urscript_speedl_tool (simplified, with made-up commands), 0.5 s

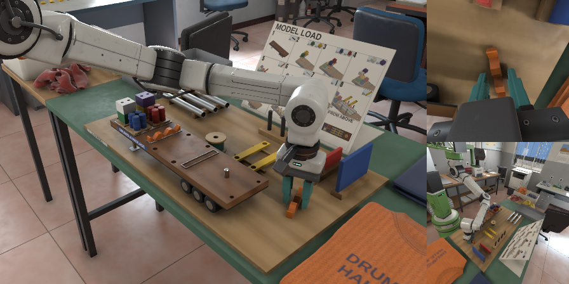R 175 574 708, 0 100 0, 89 0 -45, 32. Base. Camera 606, -1 51 86, 100 2 0

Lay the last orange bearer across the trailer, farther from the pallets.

speedl(in_tool([0.001, 0.000, 0.003, 0.00, 0.00, 0.00]), a=5)
rq_move(254)
set_base([0.000, 0.000, 0.000])
